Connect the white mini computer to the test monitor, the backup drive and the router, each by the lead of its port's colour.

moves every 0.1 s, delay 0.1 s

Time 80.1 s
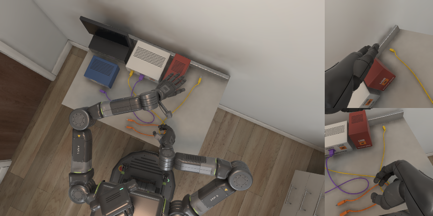C582 R495806268443577529573531561022t515528624i524565625m506565625r490540566l479539559e579758219 L510800313504600503429505429030t555396575i527356597m505346602r482355597l460377585e415767278

R481512507503485485500
R478512505504485486500
R476513503505485486500
R475514501506485486500e471493520
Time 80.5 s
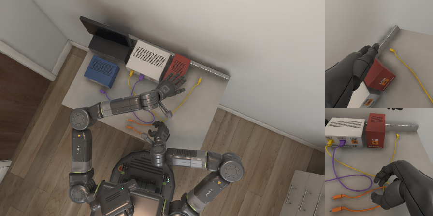C582 R487813271456587521562513577022t515528624i524565625m506565625r490540566l479539559e568756230 L510800313504600503429505429030t555396575i527356597m505346602r482355597l460377585e415767278

R473514499507485487500
R471514496508485488500
R469515493508485488500
R467516490509485488500
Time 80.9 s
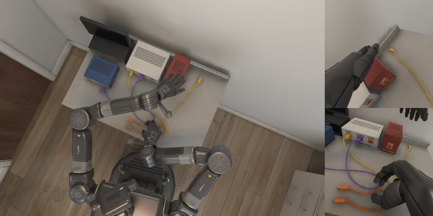C582 R477819270468592521545495589022t515528624i524565625m506565625r490540566l479539559e554754238 L510800313504600503429505429030t555396575i527356597m505346602r482355597l460377585e415767278

R467516489510486489500
R466516489511486490500
R469515490510487490500
R474512491508489492500
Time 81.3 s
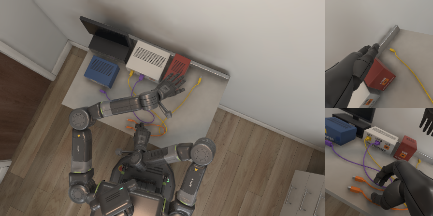C582 R464826267477593528525477594022t515528624i524565625m506565625r490540566l479539559e537755245 L510800313504600503429505429030t555396575i527356597m505346602r482355597l460377585e415767278

R481509493506491494500e476507508
R490505496504495497500e490508506
hold
R500499498
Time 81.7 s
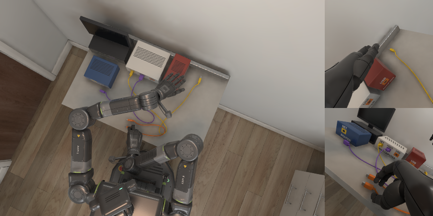C582 R458829265481592533514469594022t515528624i524565625m506565625r490540566l479539559e530757247 L510800313504600503429505429030t555396575i527356597m505346602r482355597l460377585e415767278

hold
hold
R498504509e506512504 Le500500500
R497509518e509523507
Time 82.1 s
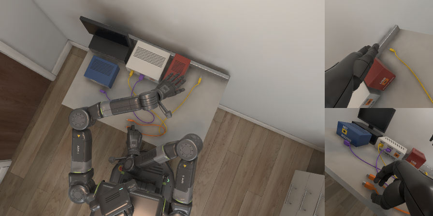C582 R458829265481592533514469594022t515528624i524565625m506565625r490540566l479539559e530758247 L510800313504600503429505429030t555396575i527356597m505346602r482355597l460377585e415767278

R497513520e507523507
R497514515e501517505
R496514507e498517505
R496513502500500500500e498518505
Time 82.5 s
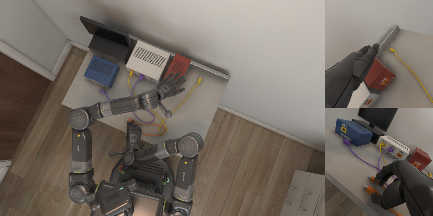C582 R457834272481592533514469594022t515528624i524565625m506565625r490540566l479539559e532765249 L510800313504600503429505429030t555396575i527356597m505346602r482355597l460377585e415766278

R498508499e500513503
hold
hold
hold
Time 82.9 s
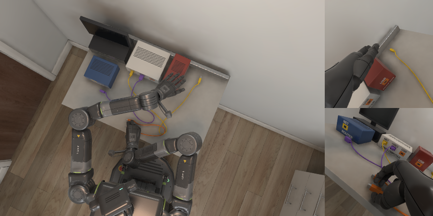C582 R456837272481592533514469594021t515529624i524565625m506565625r490540566l479539559e531769250 L510800313504600503429505429030t555396575i527356597m505346602r482355597l460377585e415766278

Rt500499501
Rt500503500i500496500m500496500
R500499499
Rt500503500i500496500m500496500
R500498499t499503500i500496500m500496500
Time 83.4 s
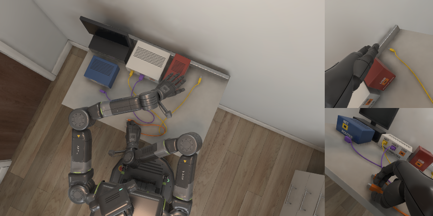C582 R456837272481592533514469594016t516532624i524562625m506562625r490540566l479539559e531769250 L510801313504600503429505429030t555396575i527356597m505346602r482355597l460377585e415766278

Ri500496500m500496500
Rt500503500i500495500m500496500
Rt500503500i500495500m500496500
Rt500499500i500501500m500495500
